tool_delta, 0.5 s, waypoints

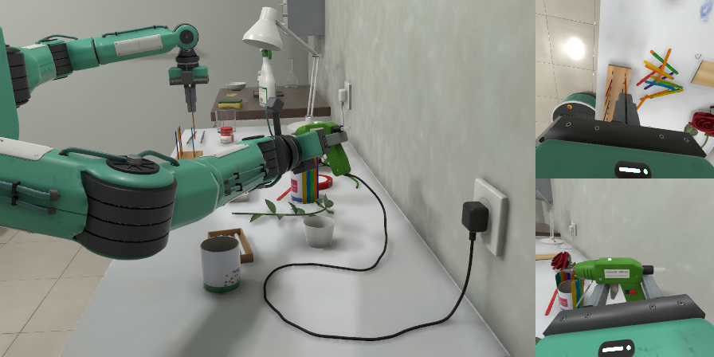R 116 256 1041, 70 3 72, 68 -37 -64, 55. L -238 268 1567, 0 100 2, 100 0 2, 1. Base. Camera 438, -1 30 95, 100 4 0

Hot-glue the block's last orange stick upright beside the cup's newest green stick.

R500500500500500500500 L451527414499500514499 B500500500
